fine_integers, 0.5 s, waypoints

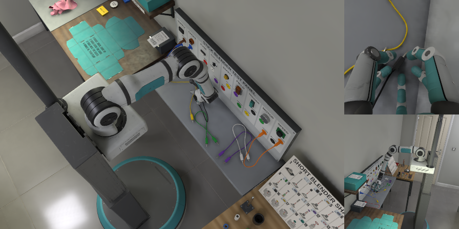R 616 53 32, 27 49 -83, 71 -68 -18, 44, tips 0 -30 147, 28 -10 146, 17 24 147, -18 25 147, -29 -9 147. Base. Camera -69 -649 1692, 25 38 -89, 75 -66 -7
61631,5331,3157,-25009,-9892,-6298,4394,0,-2981,14678,2846,-952,14616,1735,2389,14654,-1788,2479,14680,-2887,-910,14673,0,0,0

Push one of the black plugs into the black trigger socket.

61219,6063,2633,-24908,-9922,-6413,4428,0,-2953,14684,2879,-955,14628,1796,2394,14632,-1855,2509,14667,-2950,-914,14654,11,0,1
